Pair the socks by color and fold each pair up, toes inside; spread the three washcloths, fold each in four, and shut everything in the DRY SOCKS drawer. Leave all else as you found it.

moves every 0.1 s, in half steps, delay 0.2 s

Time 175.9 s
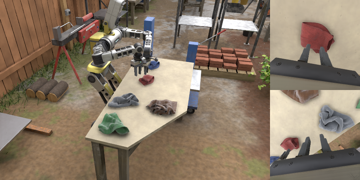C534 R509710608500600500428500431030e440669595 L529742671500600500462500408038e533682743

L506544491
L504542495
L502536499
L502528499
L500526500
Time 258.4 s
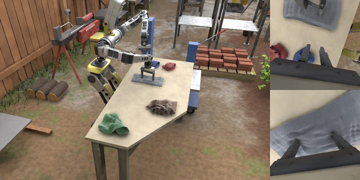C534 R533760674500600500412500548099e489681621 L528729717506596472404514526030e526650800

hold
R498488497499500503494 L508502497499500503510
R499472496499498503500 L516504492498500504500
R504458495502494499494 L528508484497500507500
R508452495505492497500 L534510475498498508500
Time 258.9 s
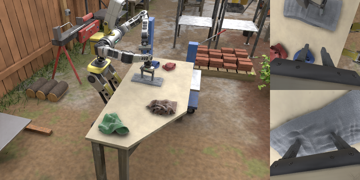C534 R532758673500600500413500550093e489680621 L529729717505596471404513526040e527651800

R517460489511492498494 L539514468498500508500
R521470484513492498500 L541516461497500507500
R526476478515492497494 L544518454495500508500e522520457
R530478476515492497500 L545518449495502508500
R533482474515492497494 L543520445497502507500
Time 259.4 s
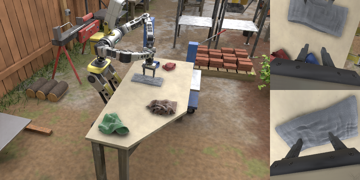C534 R536748670501600508410498543076e486677617 L539733708498595469404506526040e531656794

R535488473514490496500 L543520445497500507500
R534492471516490495494 L542520444494500506500
R532496472515492497500 L540522445494500506500
R533498474514492500494 L537524447495500508500
R532502476513492501500 L535524448497500509500e508536440
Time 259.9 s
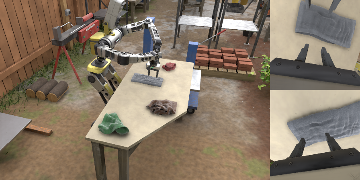C534 R545744663504597522406495535064e482680613 L551738694491594466404500527040e537664781

R532506476513492501494 L534524446497500509500
R531510475513492501500 L533524445498500508500
R535514473513492501494 L532526446498500508500
R534516475512492500500 L530524447497500509500
R528516481510494501494 L524520456497500507500
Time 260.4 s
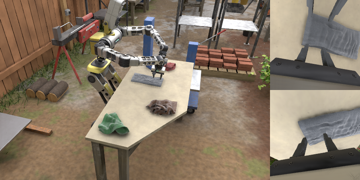C534 R554746656500594535404490527046e485685616 L560745679482592464404492527040e539676764

R519512485507496500500 L518516469498500504500
R510508493 L511508483
R505502497
hold
hold
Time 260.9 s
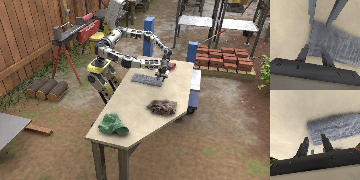C534 R559749652498591541403488522040e489689621 L564749671477590462405488528040e536685749

hold
hold
R499512498500502500504 L499512503500500500504
R497524495 L499524506500502500500
R494536494500502500500 L500536507500504500500
R494540494500504500500 L501538509500504500500
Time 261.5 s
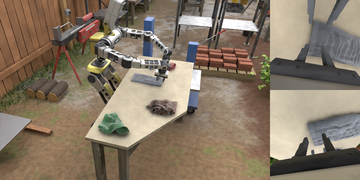C534 R559750652499591541403488523044e489690621 L564750671478590462405488528044e536685750

R498534497500504500500 L502534506
R499526498 L501526504500502500500
R500518500500502500500 L498520501
R500514500 L500516500
R500510500 L500510500
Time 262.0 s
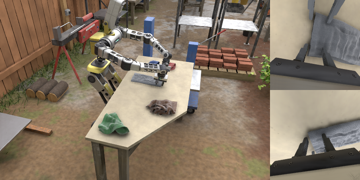C534 R558759651500591541404488525044e488694621 L564759673477590463406488531044e536691749

hold
L500506500
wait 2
R497504502500500500494 L497506499500500500494
R494504502 L494506502
R494504502500500500494 L492504503500500500494e504490507
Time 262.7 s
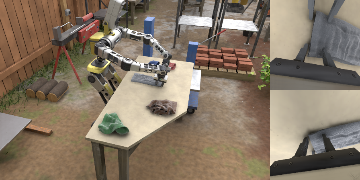C534 R558760651500591541404488526040e488695621 L565760673477590463405488531043e535692749

R492504503 L492504503
R492504503500500500494 L492506503501500502494
R491504501 L492506503
R494506502498500501494 L492506503502500499494
R492506503 L492506503
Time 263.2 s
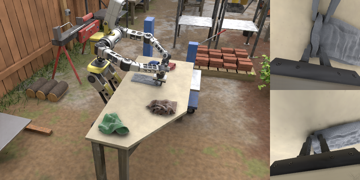C534 R557760652500591541404489526026e487695619 L563760673476590462406488530026e536691750

R492506503500498500494 L492506503500502500494
R491506501 L491506501
R493506500500500500495 L494508502500500500495
R493506500 L492506503
R494506499499500503496 L494508502503500501496
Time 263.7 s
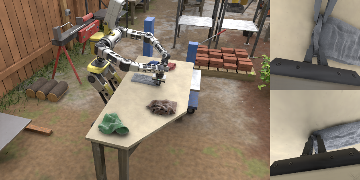C534 R555760652500591541404489526012e486694618 L561760673476590462406488531013e537690752

R497506499
R497506499500500500497 L497508499500500500496
R497506499
hold
hold
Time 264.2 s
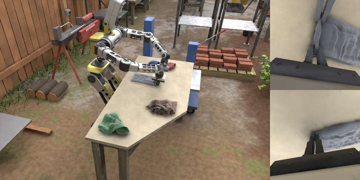C534 R554760652501591541404489526006e485694617 L561760674477590462405489530012e537690753

L497506499501502502490
hold
L497508499501500502495
L498508501500500500495
L497508499502500499495
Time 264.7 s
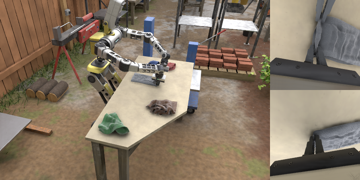C534 R554760652501591541404489526006e485694617 L561759674476590463406488531010e537690753

hold
hold
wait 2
R496498501 L494498502
R491486501 L491488504500500500500
R488474503499500498500e486476483 L486474504499500498500
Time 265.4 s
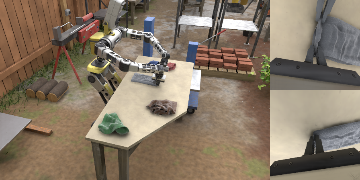C534 R554760652501591541404489526006e485694617 L561759674477590463405488531010e537690753

R484462505498500497500 L483462507498500497500
R480460506497500495500 L479458509498500494500
R476462506498502494500 L478462510498498494500e506456527
R472466509498502494500 L473466510498498494500
R471468510498502494500 L470466513498498494500
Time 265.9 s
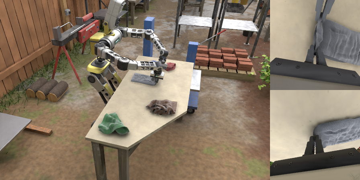C534 R551752653503592540404491526006e481689612 L557752675480590462405492530009e539683759

R469470511498500494500 L468470514498498494500
R467472512498500494500 L468472514498500494500
R467474512497502492500 L465474513498500494500
R465476513497502492500 L465474513498498494500
R465478513497502492500 L465476513497498492500e492456520
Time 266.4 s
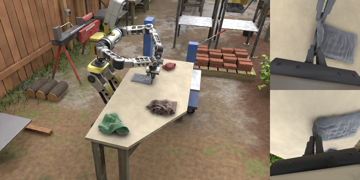C534 R543744656509592538404498528006e473684606 L549744678486591460404498529009e539673767

R464480511497502492500 L464478514497498492500
R463480512497502492500 L462480515497498492500
R464482514500502493500 L464482514498500494500
R470486513498500494500 L469486511498500494500
R478490507499500496500 L477492508
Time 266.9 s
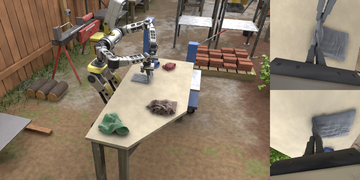C534 R533738660517592536405506530005e464681601 L539737682493590458404506527007e537662772

R489496505 L489496505
R497500502 L497498502
L500500500499500498500
hold
hold
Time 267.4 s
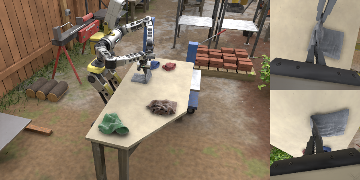C534 R528736662520591535405509530005e460680599 L534735684496590457404508527007e535658774

hold
hold
R491502504498500497500 L491502504501498497500
R480506506 L481506508499498496500e491478494
R469510511498502494500 L469510511497498492500
R461514514499502491500 L461514514496498491500
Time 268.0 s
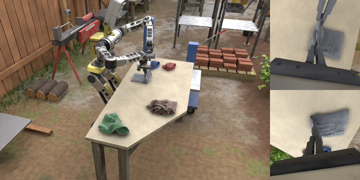C534 R528736662520591535405510530005e459680599 L533735684497590457404510526007e535657774

R459518515496502491500 L458518516499498491500
R461520514496502491500 L460520516499498491500e491484487
R463522512497502492500 L462522515499498491500e503506493
R464522514497502492500 L464522514497498492500
R464526514497502492500 L465526513497498492500
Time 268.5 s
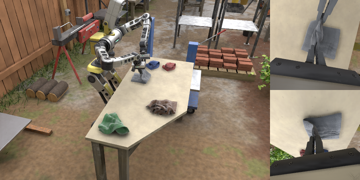C534 R518740665528591532407518531005e453682596 L524740687505589455405517524007e532650771

R465530513497502492500 L465532513497498492500
R467534512497502492500 L467534512497498492500
R469536511497502492500 L469534511497498492500
R472536509498500494500e488514496 L471536510497498492500
R474536508498500494500e493514500 L475536509498498494500
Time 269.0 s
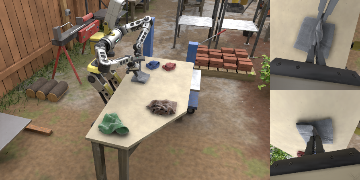C534 R508747669535589530409525532005e448686595 L514747691512588453406524522007e535657769

R480530506 L481532508499500496500
R486522504501502497500 L487524506499500496500
R494512502 L493512504
R498506501499500498500
R500502500 L500502500
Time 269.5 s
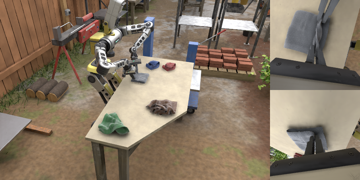C534 R502756671539587529410530533005e446690595 L508756693516586452407530521007e538669766

hold
hold
R497496499500500500525 L498498501500500500523
R496494501 L497496502
hold
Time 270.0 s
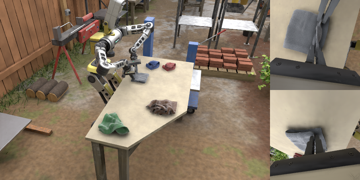C534 R502756671540587528411530533005e446690595 L508756693517586452407530521010e538670766

hold
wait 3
R494500502501500504500 L494500502501500504500
R486500504500498512500 L485500503503502508500
R478500507502496518500 L478500507504504514500
R474502508503496522500 L472500509507504517500e497482499
